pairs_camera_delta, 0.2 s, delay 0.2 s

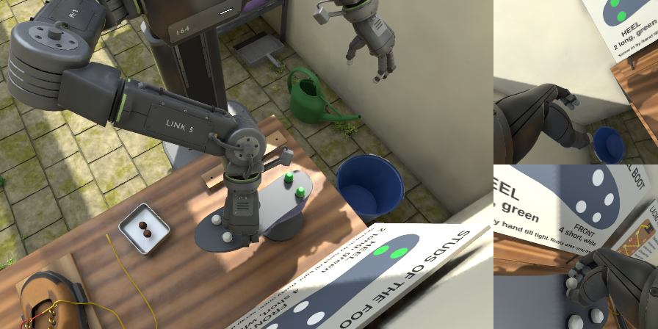R 7 124 685, 3 43 90, -3 90 -43, 17, tips 9 24 104, 21 55 105, 5 53 104, -8 34 49, -19 34 44. L 247 -201 732, 3 44 90, -76 -57 31, 53, tips 13 -7 104, 20 -72 106, 5 -72 105, -8 -34 55, -18 -33 50. Base. Camera 864, -4 -44 -90

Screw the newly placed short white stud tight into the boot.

R: position x=-1 y=+0 z=-1 rotation rx=-1.8 ry=-24.5 rz=-51.7 grip=+1 thumb thumb_x=+1 thumb_y=+0 thumb_z=+0 index index_x=+0 index_y=+0 index_z=+0 middle middle_x=+0 middle_y=+1 middle_z=+0 ring ring_x=+0 ring_y=+0 ring_z=+1 little little_x=+1 little_y=+0 little_z=+1 | L: position x=-1 y=+1 z=-1 rotation rx=+0.1 ry=+0.1 rz=+0.0 grip=-1 thumb thumb_x=+0 thumb_y=+0 thumb_z=+0 index index_x=+0 index_y=+0 index_z=+0 middle middle_x=+0 middle_y=+0 middle_z=+0 ring ring_x=+0 ring_y=-1 ring_z=+0 little little_x=+0 little_y=+0 little_z=+0 | base forward=+0 left=+0 turn_left=+0.0
